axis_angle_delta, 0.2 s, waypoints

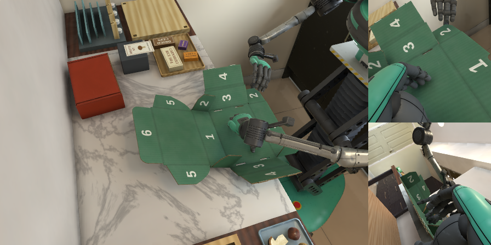R 289 -176 9, 50 64 -58, -5 70 71, 57, tips 15 11 124, 20 83 126, 4 83 125, -12 83 122, -27 86 109. L 433 27 17, -19 -3 -98, 7 100 -4, 91, tips 17 8 124, 21 -98 126, 5 -98 125, -12 -99 122, -28 -98 106. Base. Camera 795 482 779, -18 -59 -79, -96 29 0

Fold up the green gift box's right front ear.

right position: 0.2 0.1 -0.1; rotation: -0.67 0.74 -0.03 0.3; gripper: 5.7; thumb: 0.0 0.0 0.0; index: 0.0 0.1 0.0; middle: 0.0 0.0 0.0; ring: 0.0 0.0 0.0; little: 0.0 0.0 0.0
left position: -0.2 0.3 -1.3; rotation: -0.49 0.87 0.01 0.9; gripper: 7.6; thumb: -0.2 -0.5 0.1; index: 0.0 0.1 0.0; middle: -0.1 0.0 0.1; ring: 0.0 0.1 0.0; little: 0.0 -0.1 0.0
base: 0.0 0.0 0.0
